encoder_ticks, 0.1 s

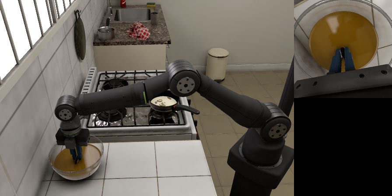R joints 40 63 35 0 82 -79, 596 -483 60, 0 0 -100, -63 78 0, 11. Camera 940 223 789, -61 -58 -54, -69 73 -1
2503,2764,2447,2049,2982,1149,11

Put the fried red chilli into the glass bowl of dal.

2503,2763,2447,2049,2982,1149,40
